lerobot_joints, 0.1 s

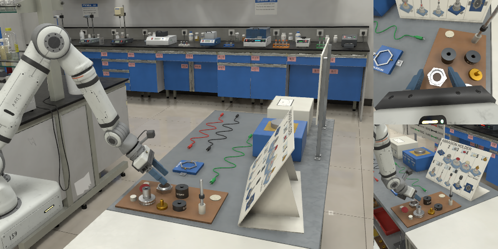R joints -51 31 127 -128 26 -26, 463 376 63, 63 24 -73, 36 -93 0, 62. Torso joints 515. Base. Camera 1007 -760 677, -35 88 -32, 93 36 -4
{"j1.pos": -50.9, "j2.pos": 31.5, "j3.pos": 126.5, "j4.pos": -128.1, "j5.pos": 25.8, "j6.pos": -25.9, "grip.pos": 56, "t1.pos": 514.5, "forward.pos": 0.0, "left.pos": 0.0, "turn_left.pos": 0.0}

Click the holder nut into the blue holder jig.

{"j1.pos": -50.9, "j2.pos": 33.8, "j3.pos": 126.7, "j4.pos": -132.3, "j5.pos": 27.3, "j6.pos": -21.8, "grip.pos": 56, "t1.pos": 514.6, "forward.pos": 0.1, "left.pos": 0.0, "turn_left.pos": 0.0}
